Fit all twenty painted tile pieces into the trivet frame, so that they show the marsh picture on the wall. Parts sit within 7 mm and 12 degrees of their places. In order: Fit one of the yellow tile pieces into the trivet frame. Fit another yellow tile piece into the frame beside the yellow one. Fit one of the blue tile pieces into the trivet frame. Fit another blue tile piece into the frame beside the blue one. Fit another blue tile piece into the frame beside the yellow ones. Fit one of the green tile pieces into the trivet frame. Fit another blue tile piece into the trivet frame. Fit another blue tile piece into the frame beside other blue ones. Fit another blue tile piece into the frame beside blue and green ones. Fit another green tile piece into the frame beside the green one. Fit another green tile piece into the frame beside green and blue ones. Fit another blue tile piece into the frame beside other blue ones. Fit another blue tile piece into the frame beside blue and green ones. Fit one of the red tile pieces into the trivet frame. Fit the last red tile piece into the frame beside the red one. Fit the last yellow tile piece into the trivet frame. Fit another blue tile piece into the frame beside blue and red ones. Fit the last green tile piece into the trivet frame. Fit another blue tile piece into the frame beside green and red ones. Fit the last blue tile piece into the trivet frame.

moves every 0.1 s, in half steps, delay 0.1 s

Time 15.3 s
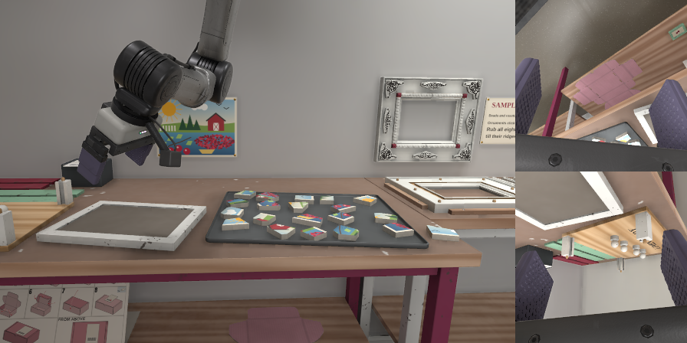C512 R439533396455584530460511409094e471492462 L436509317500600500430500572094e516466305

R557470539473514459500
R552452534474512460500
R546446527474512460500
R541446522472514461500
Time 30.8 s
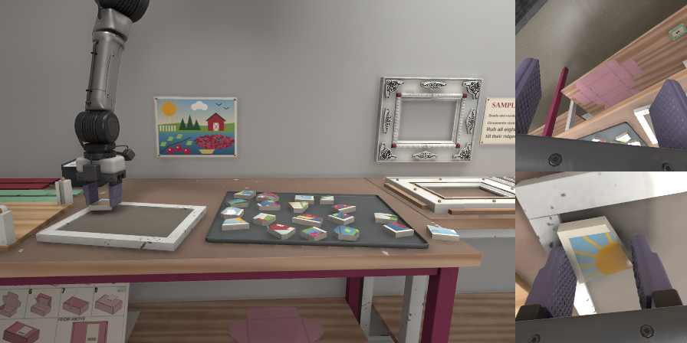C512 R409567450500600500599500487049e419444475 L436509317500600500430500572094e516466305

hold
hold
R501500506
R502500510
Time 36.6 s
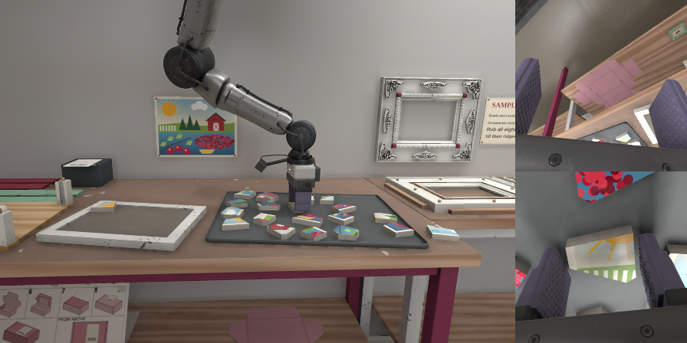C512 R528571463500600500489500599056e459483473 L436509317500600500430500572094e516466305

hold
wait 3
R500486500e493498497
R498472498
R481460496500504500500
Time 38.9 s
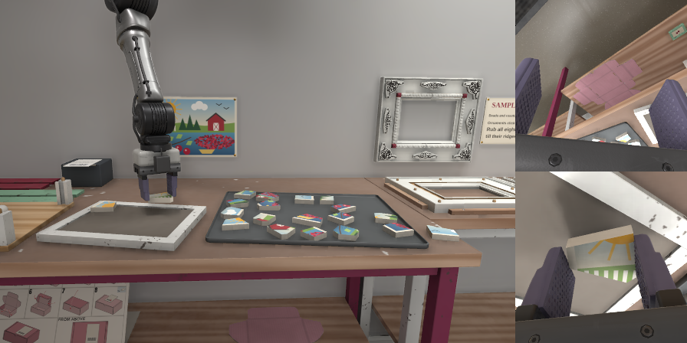C512 R439561447500600500586500550053e422443481 L436509317500600500430500572094e516466305

R390500480500546502500
R407504482500542500500
R426508487500538500500
R451514492500526500500
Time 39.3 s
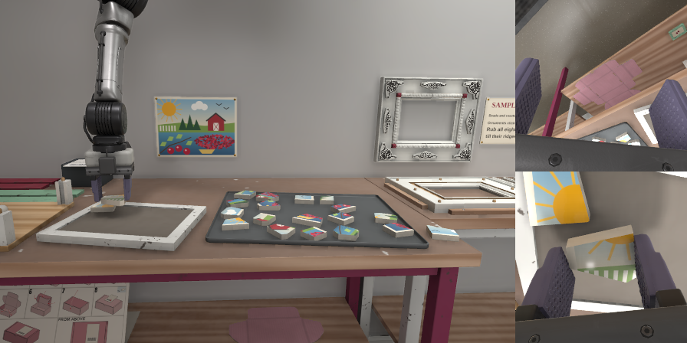C512 R415562442500600500598500518053e418441476 L436509317500600500430500572094e516466305

R474516495500516500500
R489512498
hold
R500500502
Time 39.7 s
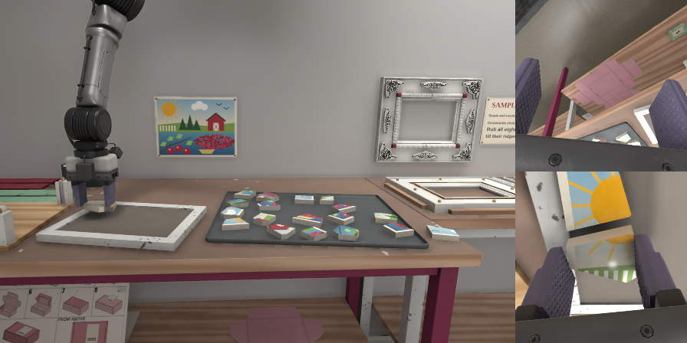C512 R408565441500600500600500504053e417443473 L436509317500600500430500572094e516466305

hold
hold
hold
R500504500
R500510500
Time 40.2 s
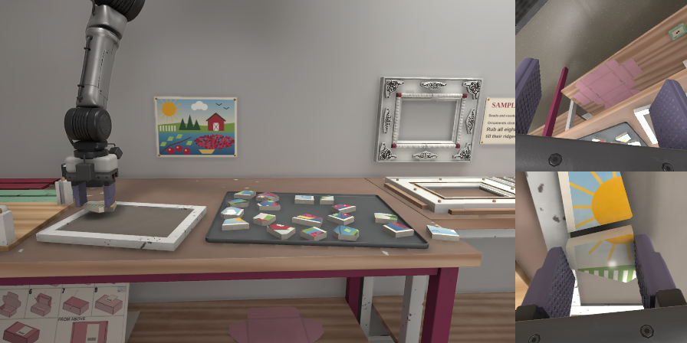C512 R408565441500600500600500504053e417444473 L436509317500600500430500572094e516466305

R502514502
R500514502
R498512502
R498508500
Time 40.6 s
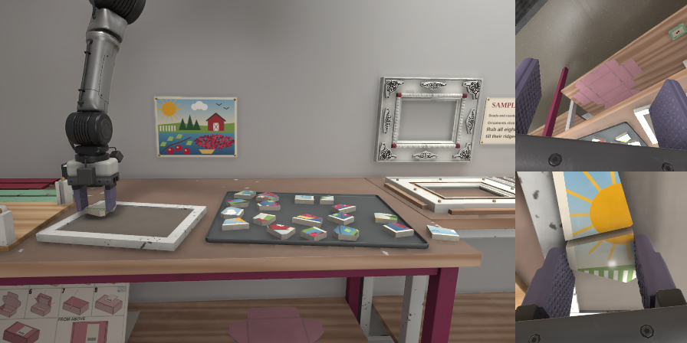C512 R408567441500600500600500505053e417446471 L436509317500600500430500572094e516466305

R500506500
hold
R500500500
hold
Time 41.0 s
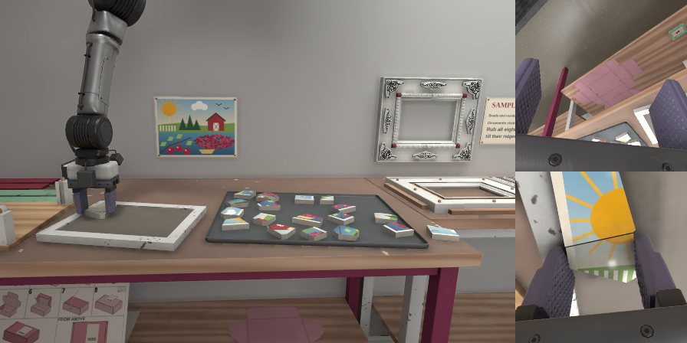C512 R408569441500600500600500504053e418447471 L436509317500600500430500572094e516466305

R500500500500502500505
hold
hold
hold
hold
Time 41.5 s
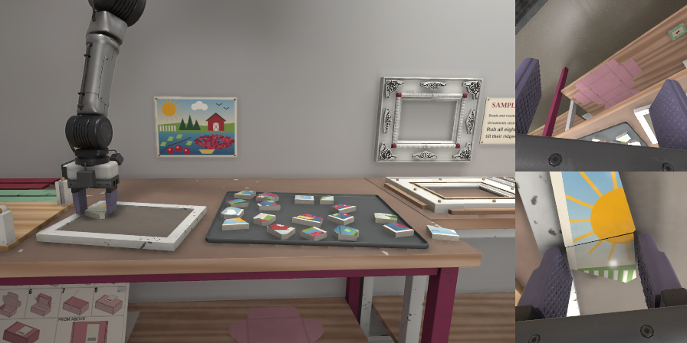C512 R408569441500600500600500504058e418447471 L436509317500600500430500572094e516466305

hold
R504484501
R511470506500498500500
R531470520502494500500
R556478534500488500500
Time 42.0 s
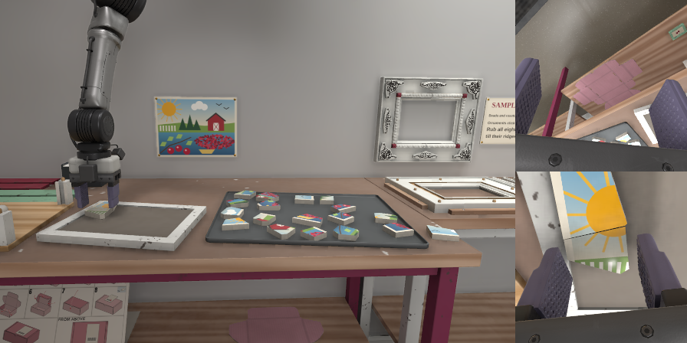C512 R410565442500600500600500505058e418444473 L436509317500600500430500572094e516466305

R583488548500478500500
R597496556500470500500
R604500558500462500500
R608502560500456500500
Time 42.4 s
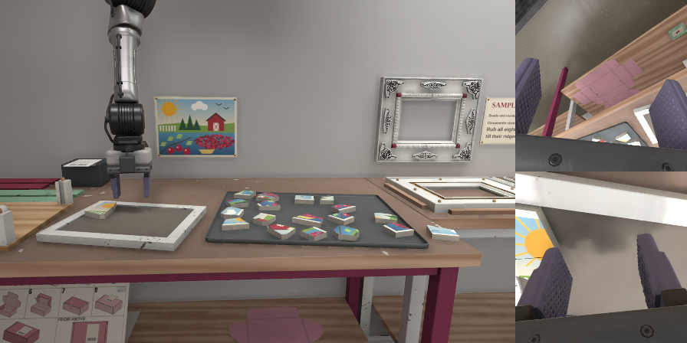C512 R428562453500600500597500523058e421440482 L436509317500600500430500572094e516466305

R608500562500452500500
R608500562500452498500e523506524
R606500560500454500500e522512518
R606500560500454500500
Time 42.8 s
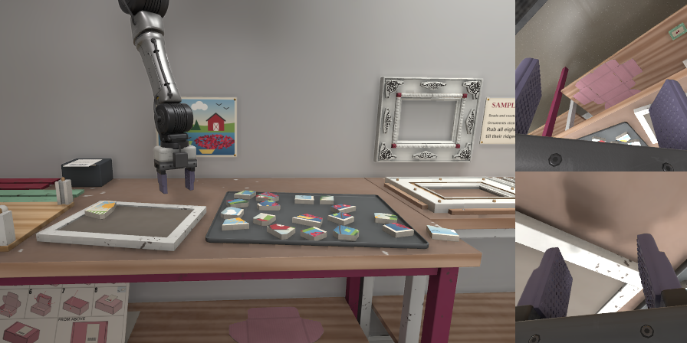C512 R452562467500600500583500556058e427441489 L436509317500600500430500572094e516466305

R608500562500452500500
R608500562500452500500
R604502558500454500500
R599502555500454500500
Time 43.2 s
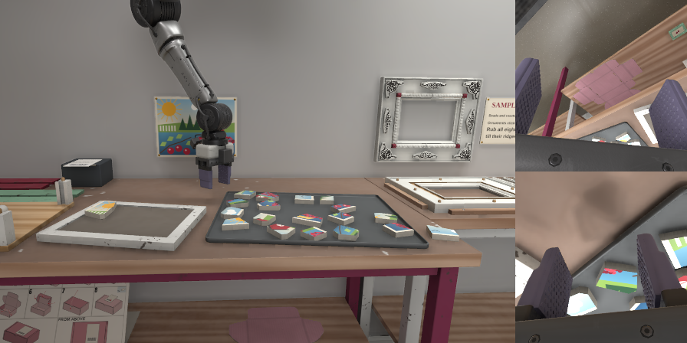C512 R475562480500600500558500581058e434446493 L436509317500600500430500572094e516466305

R585506548500458500500
R567512537500464500500
R539520523500474500500
R518524511502484500500
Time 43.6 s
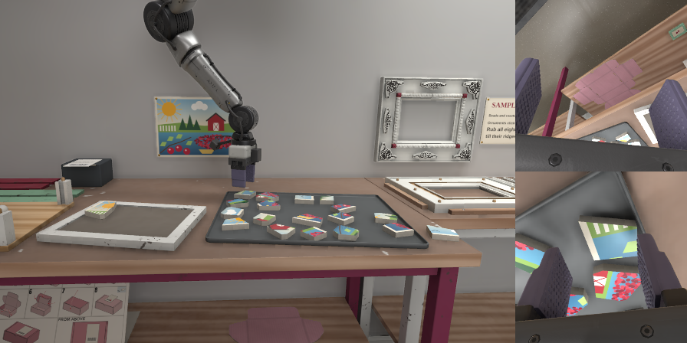C512 R492564490500600500532500595058e442453495 L436509317500600500430500572094e516466305

R505516503e504518489
R500506500e498506492
Re500500498
hold
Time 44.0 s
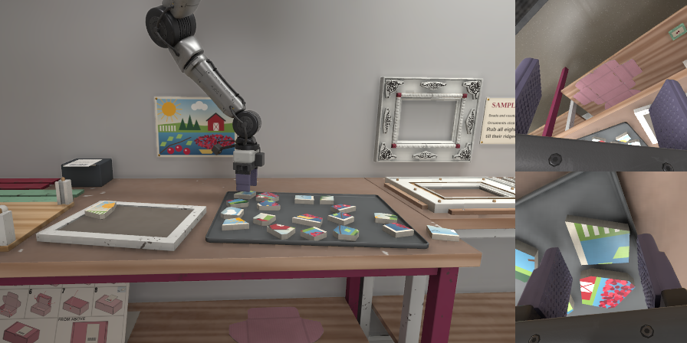C512 R494567491500600500527500596058e443457494 L436509317500600500430500572094e516466305

hold
R500506500
R498510502
R498512502500498500500
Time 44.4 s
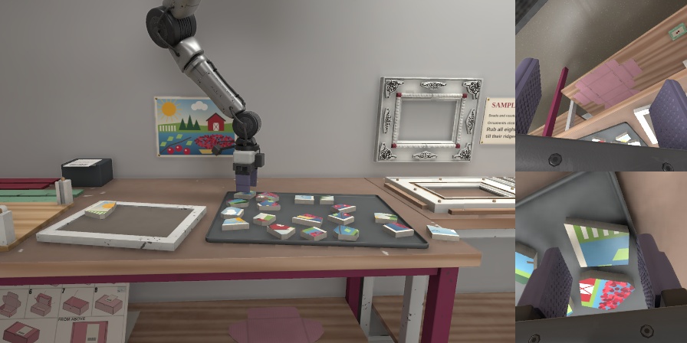C512 R494568491500600501527500596058e444457494 L436509317500600500430500572094e516466305

R496514503
R498514502
R500510500
R500506500
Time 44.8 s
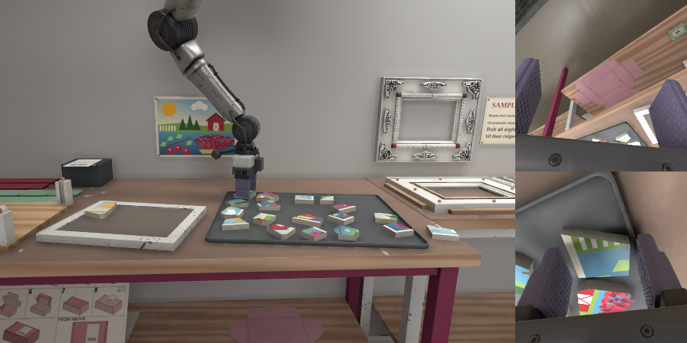C512 R493571491500600501527500596058e445459493 L436509317500600500430500572094e516466305

hold
hold
R500500500500500500487
hold
hold
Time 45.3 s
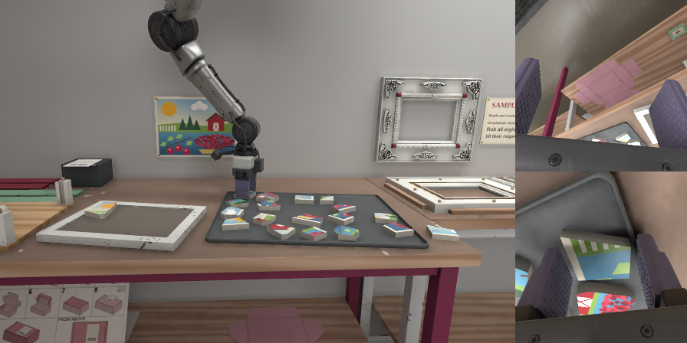C512 R493571491500600501527500596058e445459493 L436509317500600500430500572094e516466305

hold
hold
hold
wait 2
R500486500
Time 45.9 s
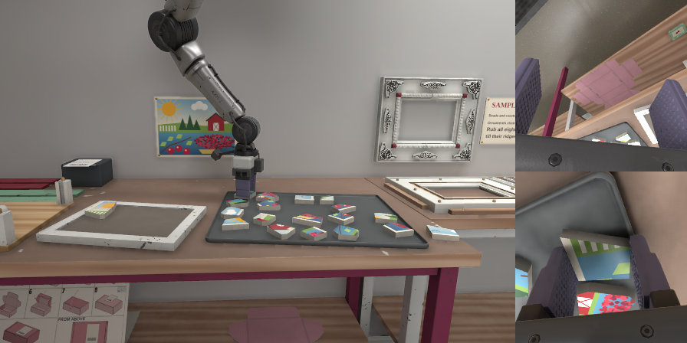C512 R493571491500600501527500596047e445459493 L436509317500600500430500572094e516466305

R498472498
R484460491500504500500
R467454478498512500500
R439466461498522500500
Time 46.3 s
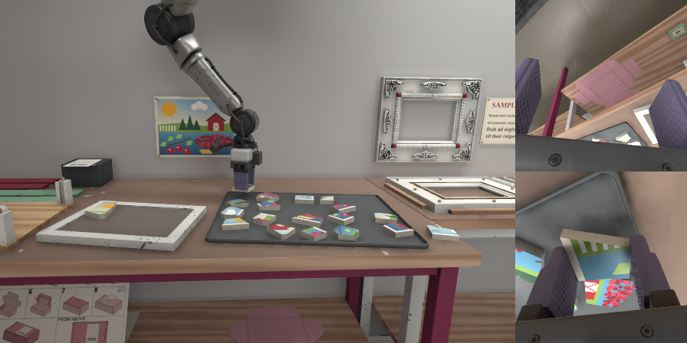C512 R491565490500600500529500596047e442455494 L436509317500600500430500572094e516466305

R418484447500532500500
R405496434500540500500e458468484
R402500432500544500500
R398500431500546500500
